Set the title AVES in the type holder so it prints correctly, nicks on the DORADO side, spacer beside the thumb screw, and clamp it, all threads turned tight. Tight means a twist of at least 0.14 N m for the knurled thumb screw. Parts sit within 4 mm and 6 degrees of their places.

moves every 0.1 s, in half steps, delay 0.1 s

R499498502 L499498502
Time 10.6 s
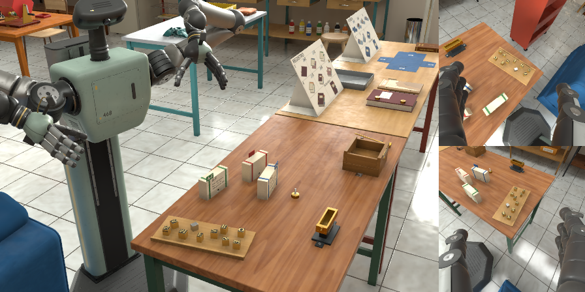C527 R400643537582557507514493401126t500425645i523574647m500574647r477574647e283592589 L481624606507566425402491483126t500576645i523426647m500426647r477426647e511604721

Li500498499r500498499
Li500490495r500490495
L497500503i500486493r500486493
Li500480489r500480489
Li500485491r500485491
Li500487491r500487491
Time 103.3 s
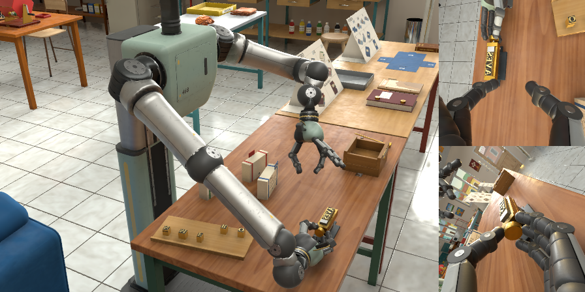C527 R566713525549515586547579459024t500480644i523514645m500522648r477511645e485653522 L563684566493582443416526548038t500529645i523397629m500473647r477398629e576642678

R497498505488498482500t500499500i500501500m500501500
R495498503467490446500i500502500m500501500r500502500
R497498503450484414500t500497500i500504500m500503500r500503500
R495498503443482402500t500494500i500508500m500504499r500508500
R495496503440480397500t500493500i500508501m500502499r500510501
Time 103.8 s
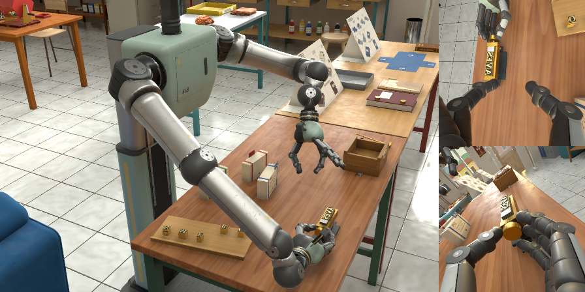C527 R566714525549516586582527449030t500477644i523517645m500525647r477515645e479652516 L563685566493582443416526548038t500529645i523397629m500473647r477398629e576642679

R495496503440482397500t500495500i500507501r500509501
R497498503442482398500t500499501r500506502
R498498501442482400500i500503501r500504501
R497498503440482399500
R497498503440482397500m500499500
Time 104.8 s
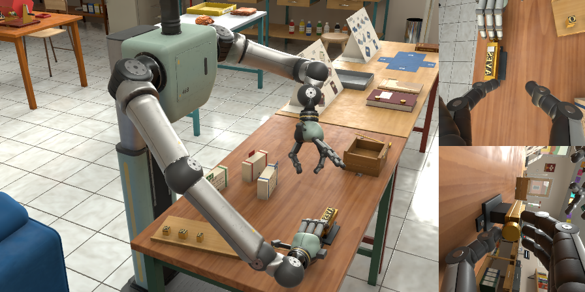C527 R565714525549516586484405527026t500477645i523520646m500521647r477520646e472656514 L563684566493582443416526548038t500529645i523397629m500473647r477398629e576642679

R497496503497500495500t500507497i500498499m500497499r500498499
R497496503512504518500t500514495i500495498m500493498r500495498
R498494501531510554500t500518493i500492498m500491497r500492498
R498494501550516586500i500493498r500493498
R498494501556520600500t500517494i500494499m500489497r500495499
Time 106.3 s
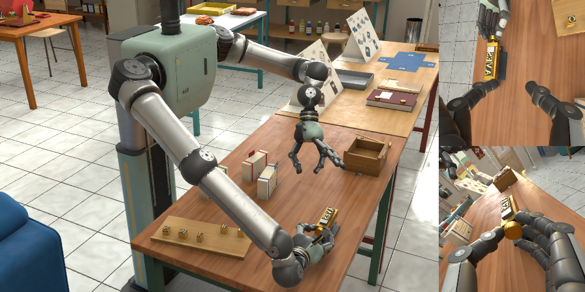C527 R566713525549515586559567454023t500481644i523514645m500522647r477515645e483652520 L563684566493582443416526548038t500529645i523397629m500473647r477398629e576642678

R497498503511502522500t500507498r500499500
Rt500508498i500499500m500490497
hold
R497498503500502500500t500507498m500492497r500499500
R497498505504502507500t500502499m500497499r500501500
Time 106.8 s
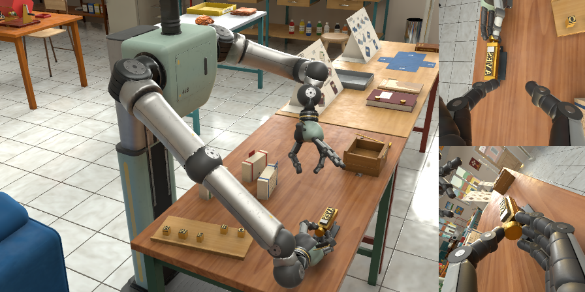C527 R566713525549515586551575458022t500481644i523513645m500522647r477514645e484653521 L563684566493582443416526548038t500529645i523397629m500473647r477398629e576642679

R497498505507504514500t500499500i500501500m500501500
R499498504501502504500i500502500r500502500
R499498504488496482500t500499500r500502500
R497498505469490446500t500499500i500503500m500501500r500502500
R497498505450484414500t500497500i500504500m500503500r500504500
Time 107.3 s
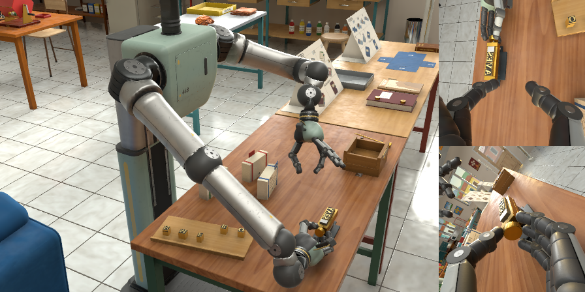C527 R566714525549516586561564453026t500479644i523515645m500523647r477516645e483652520 L563684566493582443416526548038t500529645i523397629m500473647r477398629e576642679

R495498503443482402500t500496500i500504500m500504500r500504500
R496496501442482400500t500496500m500503500
R496496501442482400500i500504501m500501500r500504501
R497496503440482397500i500505501r500504501
R497498503440480397500i500505501m500499499r500504501
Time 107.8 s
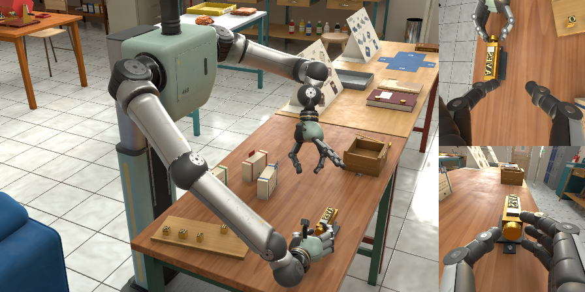C527 R566714525549516586583461460034t500475644i523521645m500526647r477521645e473652512 L563684566493582443416526548038t500529645i523397629m500473647r477398629e576642679

R498498501442480398500t500499501i500504501r500503501
R497498503444482400500
R497498503442482398500t500500501i500500501m500498500r500500501
R498496501442482400500t500504500i500496500m500495500r500496500
R498496501445482405500t500505500
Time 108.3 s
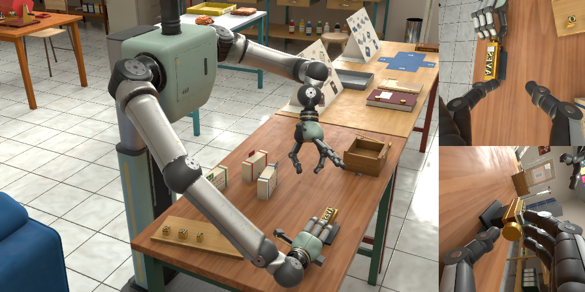C527 R565714525549516586512401511031t500474645i523524647m500524647r477523647e471654512 L563684566493582443416526548038t500529645i523397629m500473647r477398629e576642679

R498496501462488432500t500505500i500495500m500495500r500495500
R499498504481494464500t500501500i500495500m500495500r500496500
R499496504498500493500t500504499i500499500m500499500r500499500
R497496503511504520500t500511496i500497498m500495498r500496498
R497496503531510554500t500518493i500494497m500492497r500494497
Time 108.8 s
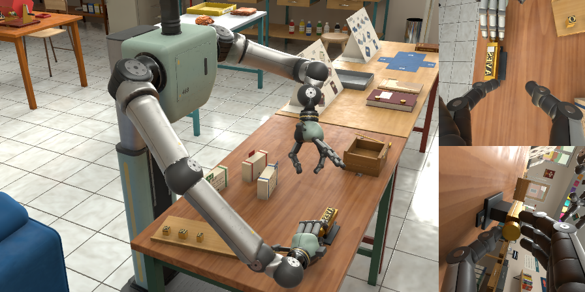C527 R565714525549515586486404526025t500478645i523518646m500520647r477518646e471656513 L563684566493582443416526548038t500529645i523397629m500473647r477398629e576642679

R499496504548516585500t500516494i500495498
R497494503556518600500t500516494i500495499m500491497r500495499
R497492503558518602500t500514495m500489497
R497494503556518600500t500513495i500499500r500499500e515496506
R499494502556520600500
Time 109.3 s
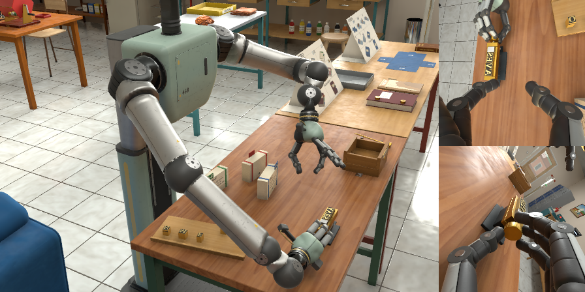C527 R565714525549516586567430475023t500481644i523512644m500521647r477511644e472653512 L563685566493582443416526548038t500529645i523397629m500473647r477398629e576642679

R499494502558520600500t500511496m500490497
R499494502558520602500t500509497i500501501r500501501
R499496502558518600500i500502501r500502501
R499496502558518602500t500508498
R499496502558518602500t500507498
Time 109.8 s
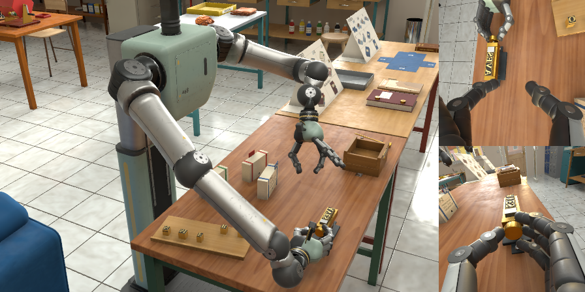C527 R565714525549515586580531449022t500481644i523513645m500522647r477513645e480652518 L563684566493582443416526548038t500529645i523397629m500473647r477398629e576642678

R499498504553518595500t500505499m500492498
R499498504538514568500t500502499m500497499
R499498504519506536500t500499500m500501500
R497500503502500507500
R497500505489496480500t500499500i500501500m500501500r500501500
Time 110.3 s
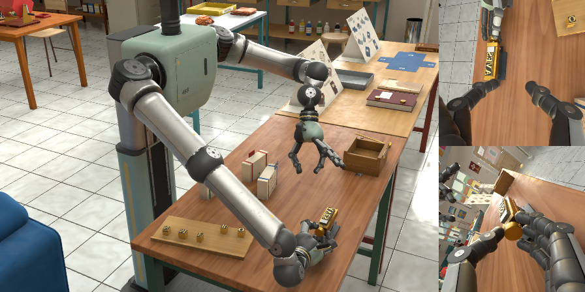C527 R566713525549515586547578459025t500480644i523514645m500523647r477513645e485653522 L563684566493582443416526548038t500529645i523397629m500473647r477398629e576643678

R497498505467490446500t500499500i500502500r500502500
R495498503450486414500t500497500i500504500m500503500r500504500
R496498501444482400500t500495500i500505500m500504500r500505500
R495500503442482400500m500502500
R497496503440482397500t500498500i500504501r500504501
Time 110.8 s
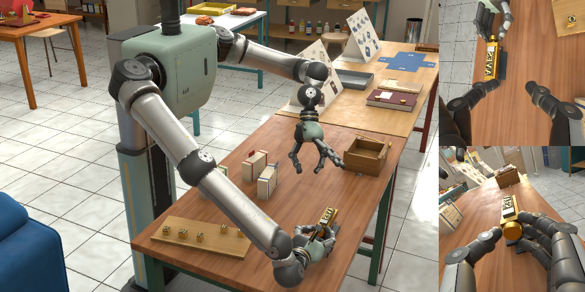C527 R566714525549515586586505450033t500476644i523518645m500526647r477518645e478652516 L563684566493582443416526548038t500529645i523397629m500473647r477398629e576643679

R495496503440482397500t500499500i500505501r500505501
R495498503440482399500i500505501m500499499r500505501
R498498501442482400500t500499501i500504501r500504501
R498496501444480400500r500503501
R497498503442480400500t500500501i500500501m500498500r500500501
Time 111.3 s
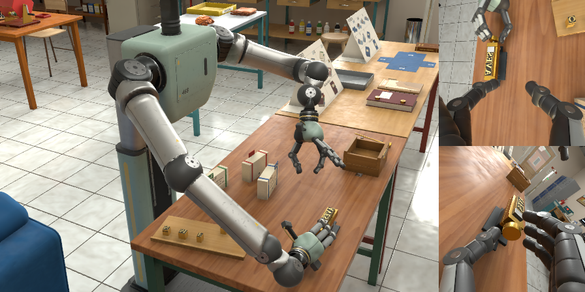C527 R566714525549516586548413488033t500474645i523524646m500525646r477524646e471653512 L563684566493582443416526548038t500529645i523397629m500473647r477398629e576643679

R497498503442482400500t500504500i500496500m500495500r500496500
R498496501447484405500t500505500i500495500r500495500
R498496501461488430500t500505500i500495500m500495500r500495500e513520522
R499496504481494464500t500501500i500499500m500499500r500499500
R499496504497500495500t500506498i500499499m500498499r500499499
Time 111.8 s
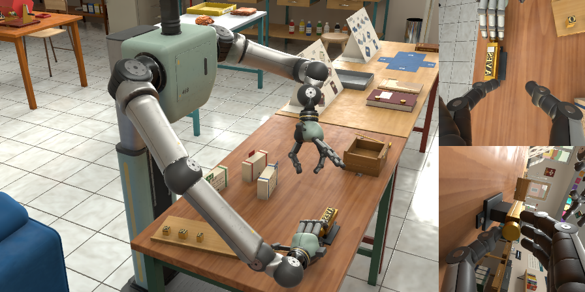C527 R565714525549516586480406529026t500477645i523519647m500520647r477519647e471656514 L563684566493582443416526548038t500529645i523397629m500473647r477398629e576642679

R499496504511504520500t500512495i500496498m500495498r500496498
R497496503531510554500t500518493i500493497m500492497r500493497
R497496503548516583500
R497494503557518598500t500517494i500494499m500490497r500494499
R498492501558518602500m500488497
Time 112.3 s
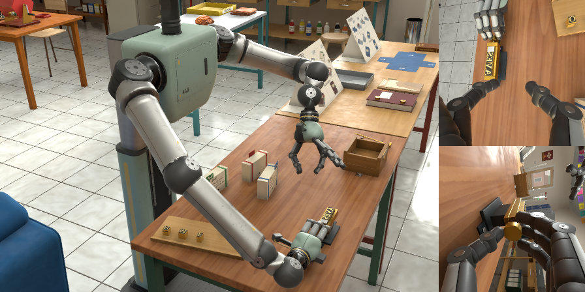C527 R566714525549515586535407496023t500481644i523513644m500521646r477513644e471653512 L563685566493582443416526548038t500529645i523397629m500473647r477398629e576642679

R498492501558518600500t500515495
R499492502558520602500t500513495i500499500m500488497r500499500e522496510
R499494502556518600500t500511496i500501501m500489497r500501501e527498515
R499494502558518600500t500509497i500502501m500489497r500502501
R499494502558518600500t500507498i500503501m500490497r500503501
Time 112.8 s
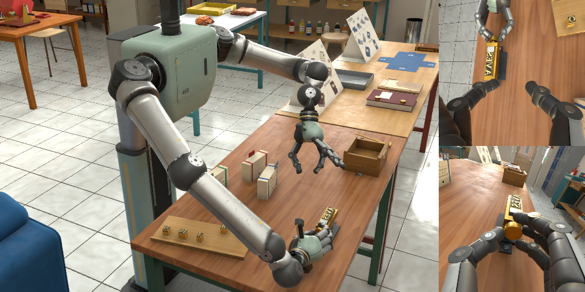C527 R565714525549515586587487452022t500481644i523511644m500522647r477511644e476652514 L563684566493582443416526548038t500529645i523397629m500473647r477398629e576642679

R499496502558518602500t500506498
R499496502556518602500t500505499i500503501m500490497r500503501
R499498504551518594500t500504499
R499498504532512558500
R497498503511504520500
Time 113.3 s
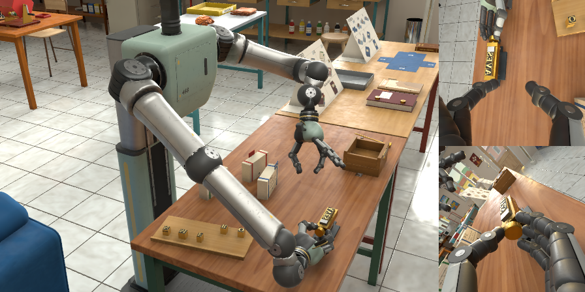C527 R566713525549515586553573457023t500481644i523515645m500522647r477514645e485653522 L563684566493582443416526548038t500529645i523397629m500473647r477398629e576642678

hold
R497498503498500499500
hold
hold
R497498503504502509500t500503499m500493498
